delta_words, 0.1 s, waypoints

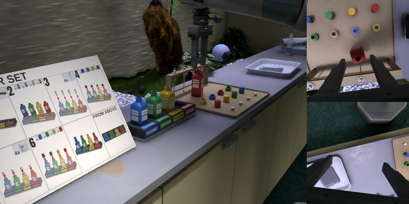R 666 149 1607, 0 100 0, -86 0 -52, 128. L 197 308 1419, 0 100 1, -60 0 -80, 62. Base. Camera 458, 0 32 95, 100 -1 0

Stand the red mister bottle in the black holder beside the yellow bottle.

R right 0 L down 6 tipaway 0 B500500500
